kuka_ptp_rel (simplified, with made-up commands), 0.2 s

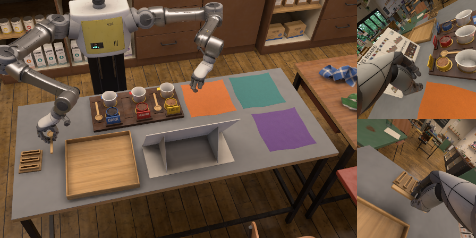R joints 88 58 -92 103 79 -104 152, 661 -328 924, 0 1 -100, -2 -100 -1, 7, tips 17 39 134, 26 62 136, 6 63 135, -11 46 60. L joints 24 92 -14 117 108 -61 -18, 537 415 988, 0 0 -100, -64 77 0, 20, tips 16 -33 134, 25 -69 136, 7 -69 135, -11 -44 71. Torso joints 645. Base. Camera 1811 -68 2231, -64 20 -74, 26 97 3

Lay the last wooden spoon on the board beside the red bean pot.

R: PTP_REL {A1 1.33, A2 1.33, A3 -0.12, A4 3.39, A5 -1.21, A6 0.66, A7 -2.71}
R: GRIP(0.0)
L: PTP_REL {A1 0.19, A2 0.07, A3 0.08, A4 -0.04, A5 0.16, A6 -0.19, A7 0.06}
L: GRIP(20.3)
SET_torso({t1 -1.9})
